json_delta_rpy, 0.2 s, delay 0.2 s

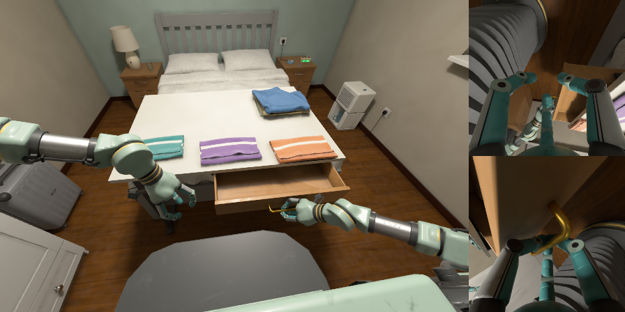R 384 -261 746, 47 47 -75, -85 -1 -53, 0, tips 0 -7 146, 5 2 145, -4 4 146. L 375 117 915, -13 -31 -94, 83 48 -27, 40, tips 0 28 147, 24 -14 147, -24 -14 147. Base. Head -8 48. Camera 104 -12 1434, 66 -9 -74, -14 -99 0

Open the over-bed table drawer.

{"right": {"position": {"x": 2.0, "y": -0.1, "z": -1.0}, "grip": 0.26}, "left": {"position": {"x": 2.4, "y": 0.0, "z": -0.9}, "rotation": {"roll": 0.0, "pitch": 0.1, "yaw": 0.0}}, "base": {"forward": -9.6, "left": -0.1, "turn_left": 0.0}}
